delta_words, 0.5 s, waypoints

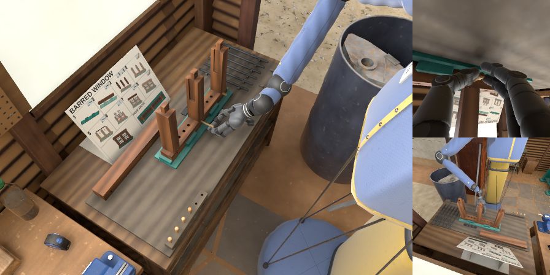R 38 1183 847, -68 73 11, -16 0 -99, 3, tips 0 -15 176, 15 8 177, -15 14 178. Base. Camera 1239, 0 83 56, 100 0 0

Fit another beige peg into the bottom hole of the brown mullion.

R left 10 away 6 close 3t500503499i500501500m500495498 B500500500
